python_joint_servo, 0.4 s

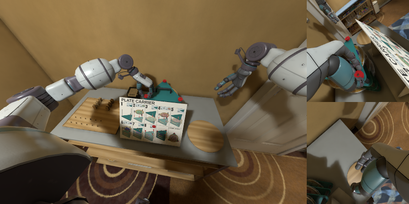R joints 93 40 -81 79 93 -94 102, 749 -171 290, -34 63 -70, 30 -63 -71, 44, tips 22 26 153, 30 90 154, 6 90 154. L joints 57 62 -47 105 98 -71 -44, 605 281 222, 0 -1 -100, -24 97 -1, 20, tips 22 -35 153, 30 -77 155, 6 -75 155. Torso joints 556. Base. Head 22 46. Camera 121 30 707, 65 26 -72, 37 -93 0
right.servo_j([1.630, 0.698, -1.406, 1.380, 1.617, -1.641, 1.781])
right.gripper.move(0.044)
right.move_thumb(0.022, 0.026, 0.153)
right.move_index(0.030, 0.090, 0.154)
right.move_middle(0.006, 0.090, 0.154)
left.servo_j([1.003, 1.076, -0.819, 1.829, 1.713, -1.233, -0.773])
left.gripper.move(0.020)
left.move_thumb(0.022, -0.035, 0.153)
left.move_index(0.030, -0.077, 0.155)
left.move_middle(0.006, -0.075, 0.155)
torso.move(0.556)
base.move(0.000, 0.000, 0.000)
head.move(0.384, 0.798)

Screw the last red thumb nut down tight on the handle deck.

right.servo_j([1.630, 0.698, -1.406, 1.381, 1.618, -1.641, 1.782])
right.move_index(0.030, 0.090, 0.155)
right.move_middle(0.006, 0.091, 0.154)
left.servo_j([1.030, 1.036, -0.824, 1.773, 1.768, -1.343, -0.934])
left.gripper.move(0.006)
left.move_thumb(0.022, -0.060, 0.145)
left.move_index(0.029, -0.059, 0.149)
left.move_middle(0.007, -0.066, 0.151)
